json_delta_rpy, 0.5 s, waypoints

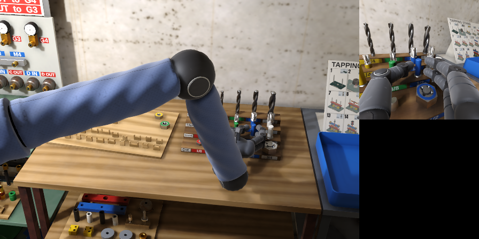R 21 -1219 75, 36 -93 -4, -93 -36 -1, 24, tips 0 -24 177, 15 23 178, -15 22 178. Base. Camera -827 -118 967, 64 -56 -53, -66 -76 1

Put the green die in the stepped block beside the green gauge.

{"arm": {"position": {"x": -6.7, "y": 15.8, "z": 8.3}, "rotation": {"roll": -0.1, "pitch": 0.0, "yaw": 0.1}, "grip": 0.15, "thumb": {"thumb_x": 0.0, "thumb_y": 0.2, "thumb_z": -0.1}, "index": {"index_x": 0.0, "index_y": 0.2, "index_z": 0.0}, "middle": {"middle_x": 0.0, "middle_y": -0.5, "middle_z": -0.1}}}
